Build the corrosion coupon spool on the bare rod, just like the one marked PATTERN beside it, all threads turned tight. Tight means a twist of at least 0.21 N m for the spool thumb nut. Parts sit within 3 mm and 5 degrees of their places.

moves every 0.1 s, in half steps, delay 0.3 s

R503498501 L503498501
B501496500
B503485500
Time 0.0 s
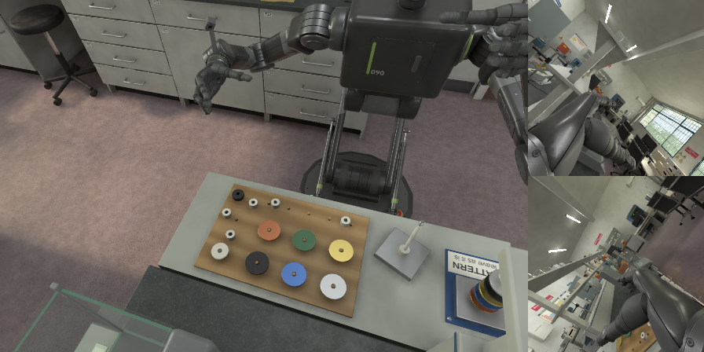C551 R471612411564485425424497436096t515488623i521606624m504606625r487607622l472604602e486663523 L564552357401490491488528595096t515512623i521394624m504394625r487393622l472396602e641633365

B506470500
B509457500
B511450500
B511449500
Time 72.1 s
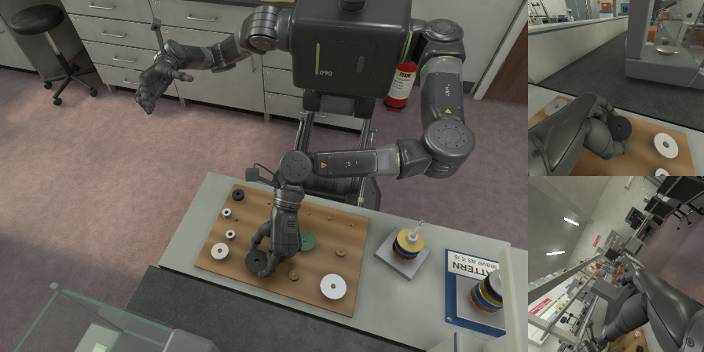C551 R435612414564485425424498436096t515488623i521606624m504606625r487607622l472604602e451663526 L486663328445581481470502595031t515486624i515422625m506456565r490459558l478459553e584623368

L598452508500484500500e572478490
L598454508500484500500e569478496
L601454509500482500500e574478501
L601454509500482500500e575478504
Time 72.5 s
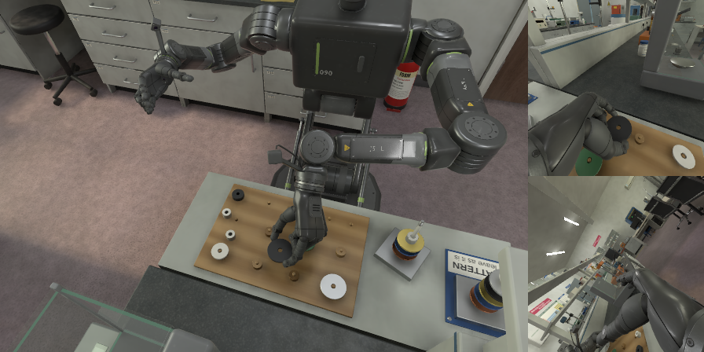C551 R435612414564485425424498436096t515488623i521606624m504606625r487607622l472604602e451663526 L501652329447581476462502592032t515486624i515422625m506456564r490459558l478459552e594617366

L601456509500484500500e572478508
L602454506502484499500e573478509
L602454506502484499500e572480514
L601454509500482500500e572480518
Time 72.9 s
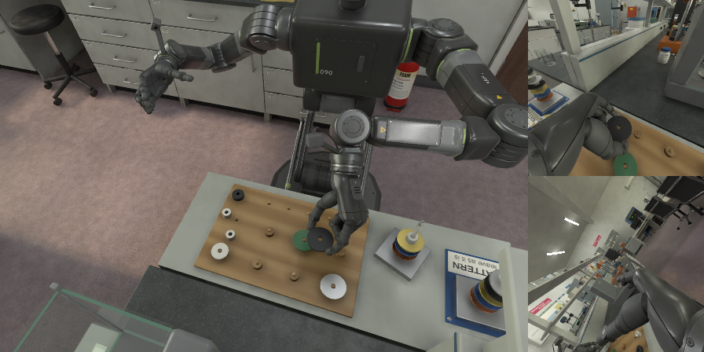C551 R435612414564485425424498436096t515488623i521606624m504606625r487607622l472604602e451662526 L522643331450581469451502587032t515486624i515422625m506456564r490459558l478459552e610613366

L603456508500482500500e572480523
L603460508500482500500e573484527
L600474507502484499500e570490530
L591490506500484500500e567498531
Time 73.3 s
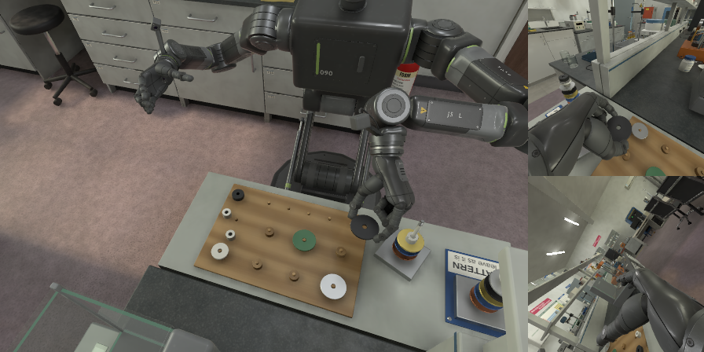C551 R435612414564485425424498436096t515488623i521606624m504606625r487607622l472604602e451663526 L542634332454581464441502580032t515486624i515422625m506456564r490459558l478459552e625609369

L576508506500488500500
L553514504500490500500
L530510501
hold
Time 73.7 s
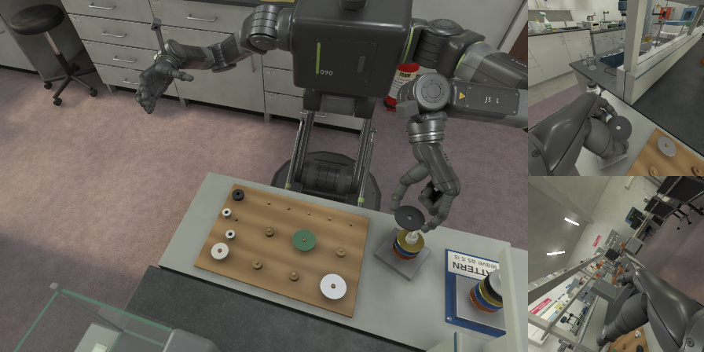C551 R435612414564485425424498435096t515488623i521606624m504606625r487607622l472604602e451663526 L562630333458581459432502573032t515486624i515422625m506456564r490459558l478459552e640607375

L504500500
hold
hold
L500498500
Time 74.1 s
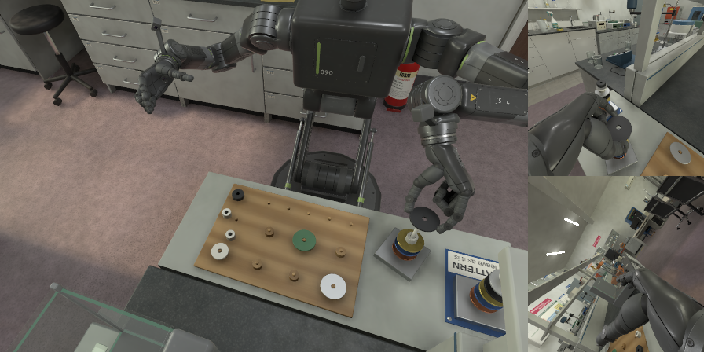C551 R435612414564485425424498436096t515488623i521606624m504606625r487607622l472604602e451663526 L568632334460581458430502571032t515486624i515422625m506456564r490459558l478459552e646608378

hold
L500500500
L500502500
L500504500
L500504500
L500502500
L500502500
